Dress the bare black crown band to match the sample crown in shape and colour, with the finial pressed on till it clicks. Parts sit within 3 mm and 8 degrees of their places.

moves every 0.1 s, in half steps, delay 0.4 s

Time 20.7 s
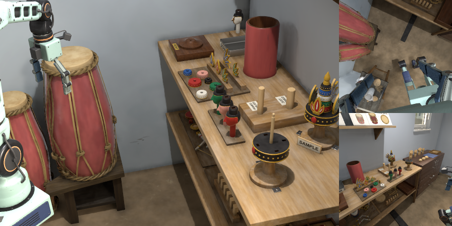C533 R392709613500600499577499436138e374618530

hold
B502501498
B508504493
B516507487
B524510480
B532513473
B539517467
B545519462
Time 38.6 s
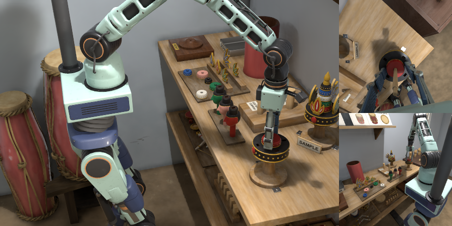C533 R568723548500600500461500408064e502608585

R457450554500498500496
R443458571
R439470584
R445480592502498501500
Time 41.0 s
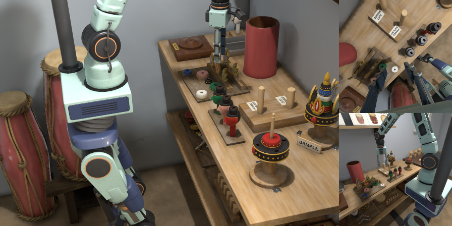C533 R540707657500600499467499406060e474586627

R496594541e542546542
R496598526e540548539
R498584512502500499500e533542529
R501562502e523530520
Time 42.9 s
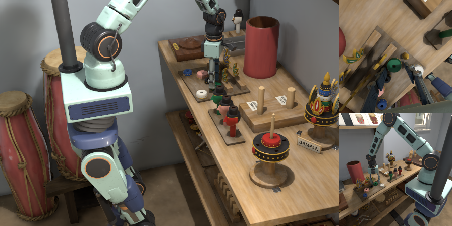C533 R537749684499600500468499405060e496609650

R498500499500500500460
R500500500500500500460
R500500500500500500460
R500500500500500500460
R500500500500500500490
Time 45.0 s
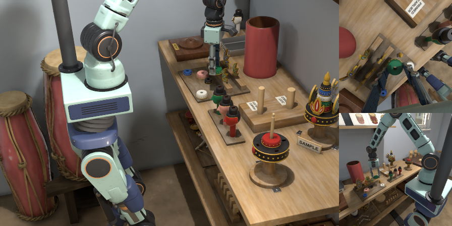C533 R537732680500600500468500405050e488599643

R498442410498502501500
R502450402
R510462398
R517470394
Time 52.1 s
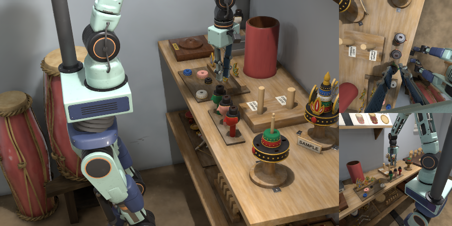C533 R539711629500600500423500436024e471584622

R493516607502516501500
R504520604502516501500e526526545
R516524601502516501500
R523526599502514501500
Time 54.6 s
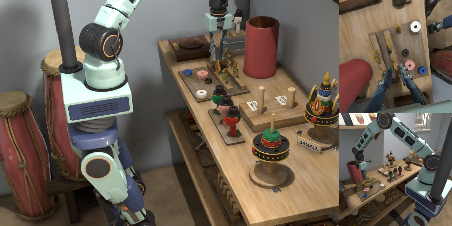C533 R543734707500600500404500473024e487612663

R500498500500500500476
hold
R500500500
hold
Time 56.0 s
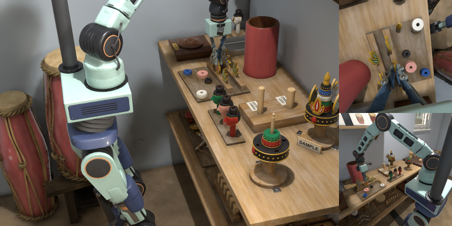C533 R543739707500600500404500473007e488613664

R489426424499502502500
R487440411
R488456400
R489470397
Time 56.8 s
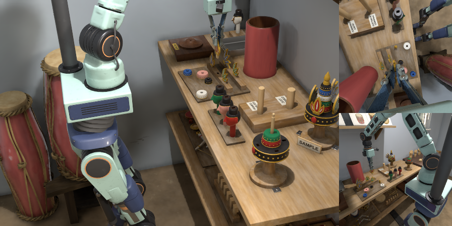C533 R540706684500600500403500474007e475591644

R508494390
R512494391498502499500
R514496389
R516496390
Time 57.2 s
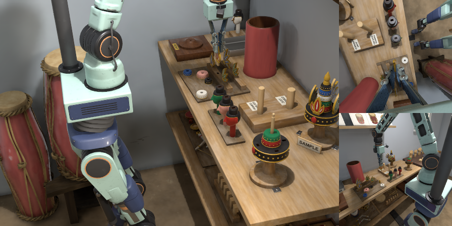C533 R539702660500600500403500475007e469585632

R518496391499502502500
R518496391
R518498391
R520498391
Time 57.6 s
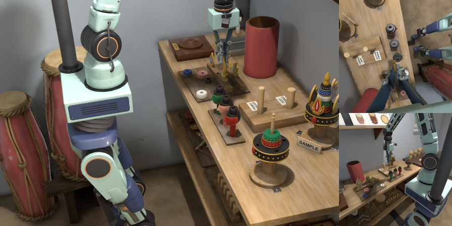C533 R541701635500600500403500475007e468583624

R522498392498502499500
R523498390
R520498391
R520500391
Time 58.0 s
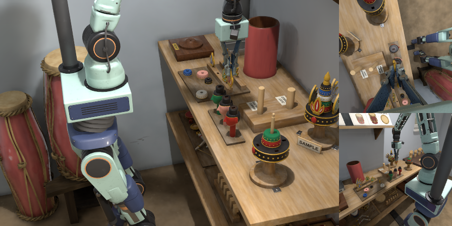C533 R545700611499600501403499476007e471583618

R521502394498502499500
R522504392
R520506391
R519510393
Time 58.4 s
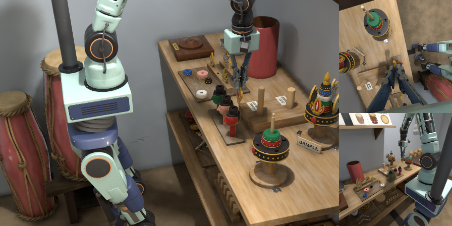C533 R549700587499600501403499477007e478586612

R520518404499502498500
R516524417
R511528449
R504528478
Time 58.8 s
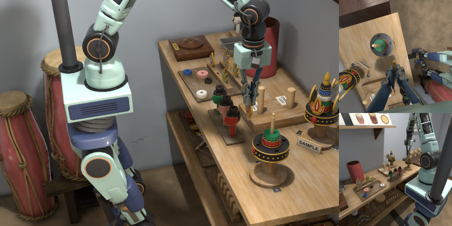C533 R553700566498600500402499478007e487591604

R501518496
R500506500498500499500
hold
hold
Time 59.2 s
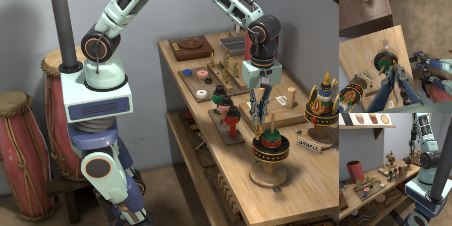C533 R557706545499600501402499479007e495598595

hold
hold
hold
R500502500
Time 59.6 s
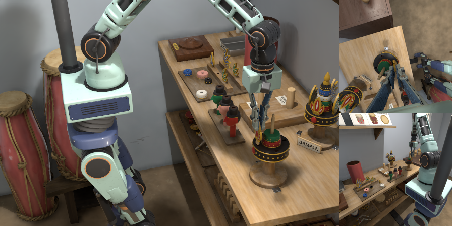C533 R557708545500600500402500479007e496599595

R502506501
R502510501
R500510500
R499512502
R499512502
R498512499
R498510499
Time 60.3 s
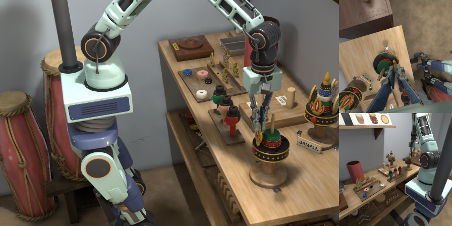C533 R557709545499600500402499479007e496600595

R500510500
R500512500
R501510498
hold
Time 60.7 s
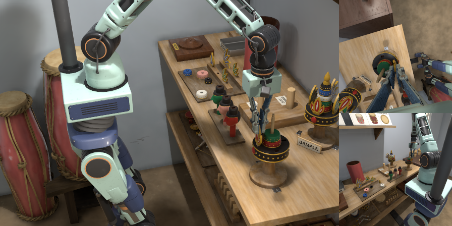C533 R557712545500600500402500479007e497600595

hold
R500500500500500500500
hold
hold
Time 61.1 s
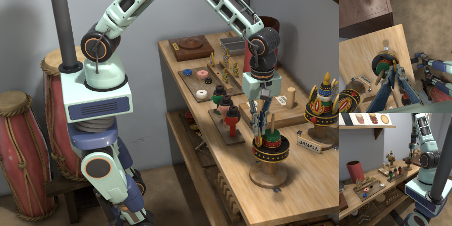C533 R557714545500600500402500479007e497601594

hold
R500500500500500500515
R500500500500500500509
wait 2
R500492500
R498472499
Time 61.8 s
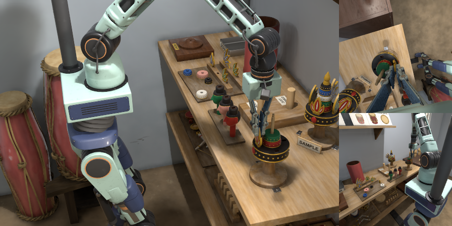C533 R557714545500600500402500479007e497601594

R498458508
R493458531
R489468559500500500508
R484480587
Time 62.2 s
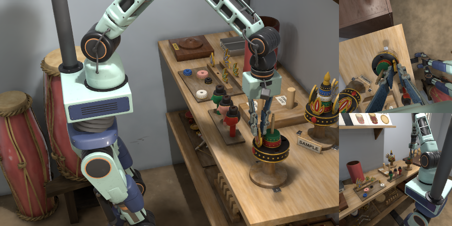C533 R557712545500600500402500479016e497601594

R482492603499498502500
R481500607
R481504607502498501500
R480504609
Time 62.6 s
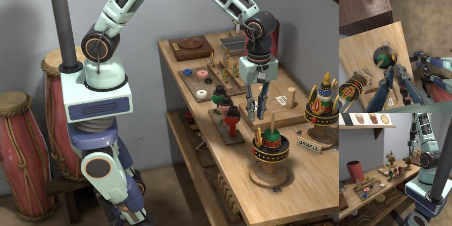C533 R556704552500600500402500479016e492595599

R480506609
R481506607
R480506609502498501500
R482506607
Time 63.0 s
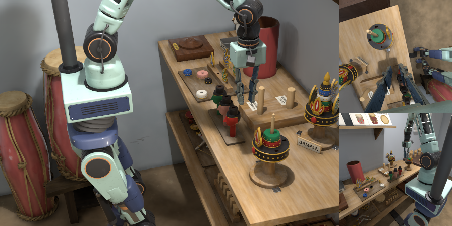C533 R552704575500600499403500477024e483589609

R483508606
R484510608501498502500
R484510608
R486512609
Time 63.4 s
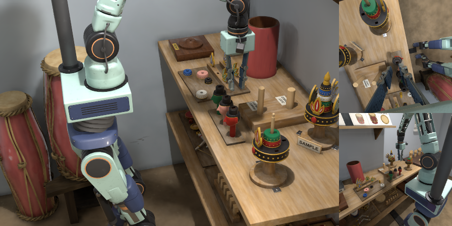C533 R548705599500600500403500477024e476585616

R487512607500498500500
R490514610
R495518609
R499524606
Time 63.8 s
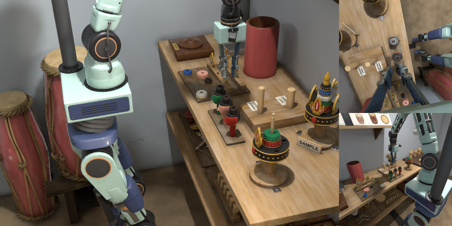C533 R544707626500600500403499476024e473585623

R504528606502498499500
R511534602
R516540599
R518544599502498501500
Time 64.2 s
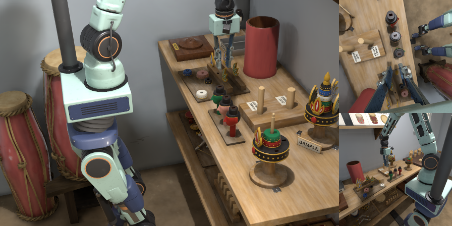C533 R542711650500600499403499475024e474587632

R516542594
R513540583
R511536562
R507530533
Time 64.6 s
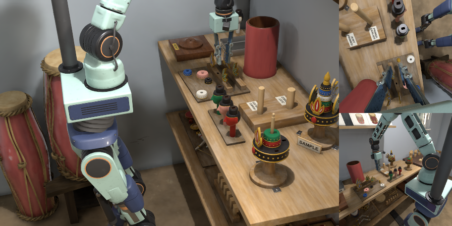C533 R544718669500600499403500474024e480594643

R504522514
R501510504
hold
hold
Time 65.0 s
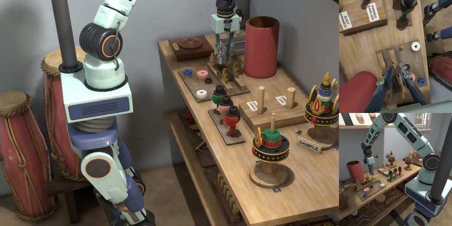C533 R547727687499600499404499473024e486603654

hold
hold
hold
hold
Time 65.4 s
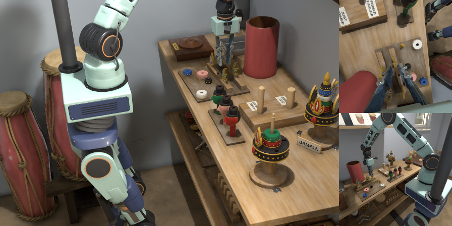C533 R547730689500600500404500473024e487605656

R502514501
R502528501
R502534501
R500532500
R500528500
R500522500
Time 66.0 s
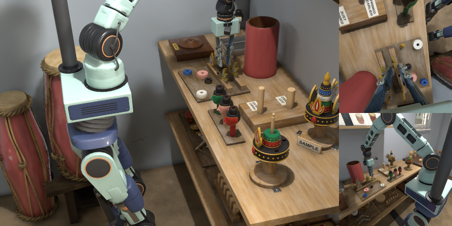C533 R548732689500600500404500473024e487606656

R500512500
hold
hold
R500500500500500500476
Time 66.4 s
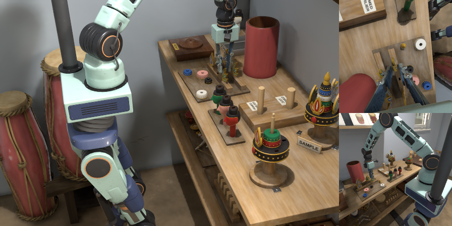C533 R548739689500600500404499473024e490609658

hold
hold
hold
hold
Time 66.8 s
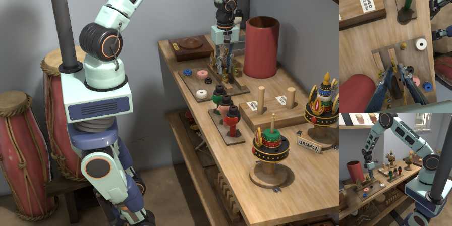C533 R548739689500600500404500473024e490610658

hold
hold
hold
R500480500
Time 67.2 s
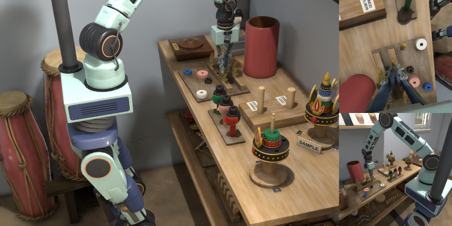C533 R548739689500600500404500473007e490610658

R501458498
R499430496500498500500
R501408490500496500500
R502398478500492500500
R505400464499488502500
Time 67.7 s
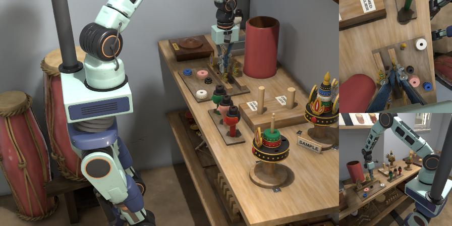C533 R548739689500600500404500473007e489609658

R508410444499484502500
R510422430499478502500
R511436414498472501500
R515450402498468499500
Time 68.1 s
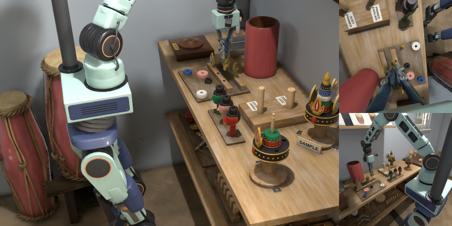C533 R548719687501600500405501470007e483600652

R516468396500466500500
R515480394499466502500
R515490394498464501500
R518498393498464499500
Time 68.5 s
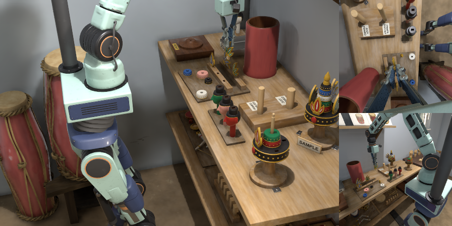C533 R550701672500600500411500454007e478591640

R516506390498464499500
R516508390498464499500
R516510390498464499500
R516510390498464499500
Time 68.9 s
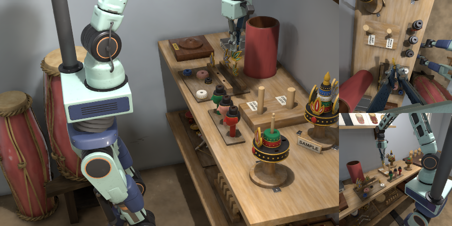C533 R553696651499600501424500435007e477587629

R516510390498464499500
R516510390500464500500
R516512392498464499500
R518512393498464499500
